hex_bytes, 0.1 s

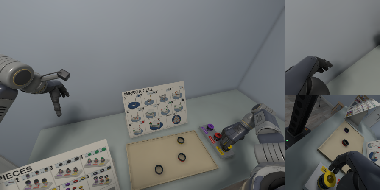R 473 646 362, -1 100 -1, -95 -1 -32, 43, tips 14 18 124, 24 75 125, 7 76 125, -10 40 66, -22 39 59. L -332 352 382, 0 100 0, 24 0 -97, 96, tips 15 12 123, 21 -106 124, 4 -106 125, -13 -107 122, -28 -104 102. Base. Camera 717, 0 63 78, 100 0 0

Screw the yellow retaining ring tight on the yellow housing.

7FC800802800800800A7A800800800800800800800800800800800800800800800800800800800800800000800800800800800800800800800800800800800800800800800800
